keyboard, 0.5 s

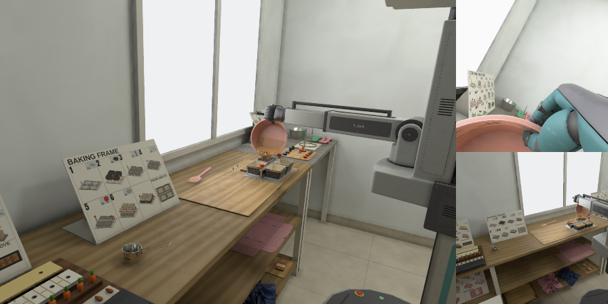R 288 288 1868, 8 75 66, 43 -62 65, 0, tips 15 46 121, 19 59 121, 4 61 121, -12 59 118, -28 63 108. Base. Camera 570, 1 25 97, 100 -4 0

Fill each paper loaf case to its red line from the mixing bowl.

> ring 0 -2 -1
